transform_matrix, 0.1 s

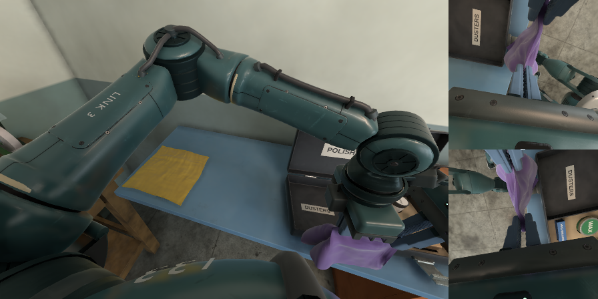R 327 -234 204, -3 21 -98, 99 14 0, 9. L 318 -147 202, 3 -20 -98, -99 -15 0, 3. Base. Head 20 41. Camera 107 28 525, 71 26 -66, 35 -94 0
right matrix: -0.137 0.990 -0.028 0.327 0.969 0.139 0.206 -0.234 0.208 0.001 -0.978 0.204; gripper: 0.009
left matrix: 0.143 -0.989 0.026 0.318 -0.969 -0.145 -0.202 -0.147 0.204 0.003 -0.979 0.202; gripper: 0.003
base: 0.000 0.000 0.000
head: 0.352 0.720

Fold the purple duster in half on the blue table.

right matrix: -0.137 0.990 -0.029 0.327 0.969 0.140 0.204 -0.232 0.206 -0.001 -0.979 0.204; gripper: 0.005
left matrix: 0.144 -0.989 0.025 0.319 -0.968 -0.146 -0.203 -0.146 0.205 0.005 -0.979 0.201; gripper: 0.000
base: -0.009 -0.015 -0.010
head: 0.350 0.720
